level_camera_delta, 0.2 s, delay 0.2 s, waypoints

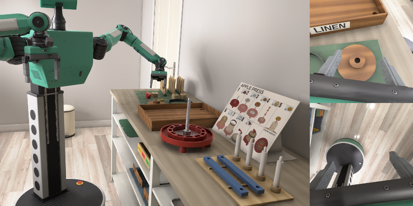R -423 209 1094, 0 100 0, -65 0 -76, 110. L 36 392 1934, -10 67 -73, -99 1 14, 78. Base. Camera 530, 1 26 97, 100 -5 0

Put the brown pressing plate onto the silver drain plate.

R499500499500500500500 L500510495500501501500 B500500500
